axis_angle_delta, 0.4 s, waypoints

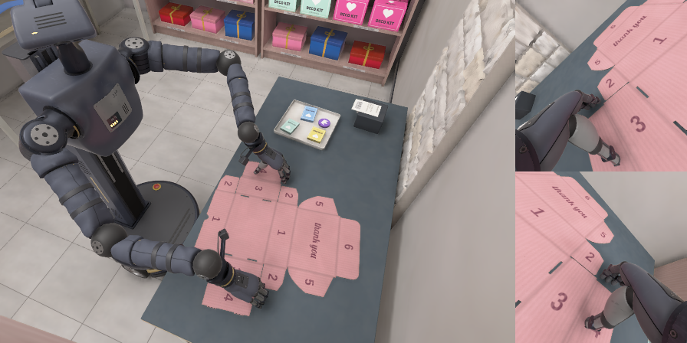R 707 -309 17, -6 -4 -100, 98 21 -7, 80, tips 15 -1 125, 21 94 125, 4 94 125, -12 95 122, -28 96 106. L 633 123 18, -7 2 -100, -100 -7 7, 96, tips 15 12 123, 21 -106 124, 4 -106 125, -13 -107 122, -28 -104 102. Base. Camera 834 -561 987, -21 57 -80, 93 36 1

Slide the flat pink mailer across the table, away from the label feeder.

right position: -0.8 0.6 0.0; rotation: -0.11 0.99 -0.10 0.2; thumb: 0.0 0.0 0.0; index: 0.0 0.0 0.0; middle: 0.0 0.1 0.0; ring: 0.0 0.0 0.0; little: -0.1 -0.1 0.0
left position: -0.6 -0.6 0.1; rotation: 0.13 0.99 0.11 0.1; middle: 0.0 0.0 0.0
base: -0.1 0.0 0.0
